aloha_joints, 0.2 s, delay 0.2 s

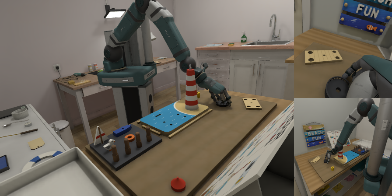R joints -79 44 109 -16 38, 148 601 893, -32 27 -91, 65 76 0, 45, tips 15 5 124, 15 87 125, 6 43 74. Torso joints 670. Base. Camera 1003 603 1239, -86 -39 -34, -37 92 -12
[-1.372, 0.761, 1.899, -0.276, 0.658, 0.47, 0.015, 0.005, 0.124, 0.015, 0.087, 0.125, 0.006, 0.043, 0.074, 0.670, 0.000, 0.000, 0.000]

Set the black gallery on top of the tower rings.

[-1.372, 0.761, 1.900, -0.279, 0.659, 0.38, 0.015, 0.010, 0.124, 0.015, 0.081, 0.125, 0.006, 0.043, 0.073, 0.670, 0.000, 0.000, 0.000]
